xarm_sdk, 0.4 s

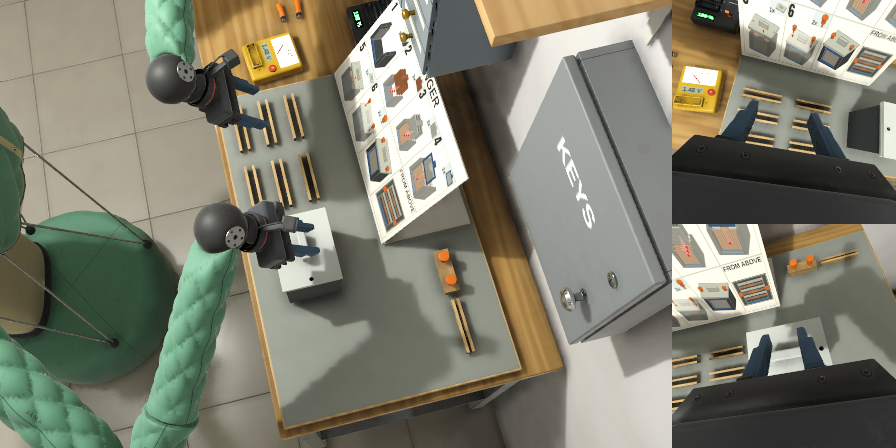R 751 -225 196, 66 8 -75, 13 -99 0, 36. L 673 64 191, 63 8 -78, 12 -99 0, 69. Camera 796 -669 1499, 1 34 -94, 99 -11 -3
right.set_servo_cartesian([751.4, -225.3, 195.7, 179.8, -41.5, 7.4])
right.set_gripper_position(279)
left.set_servo_cartesian([673.2, 64.3, 191.0, 180.0, -39.1, 7.2])
left.set_gripper_position(534)

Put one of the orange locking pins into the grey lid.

right.set_servo_cartesian([840.1, -247.5, 178.4, 179.6, -42.2, 5.6])
left.set_servo_cartesian([673.7, 64.2, 190.5, 180.0, -39.1, 7.2])
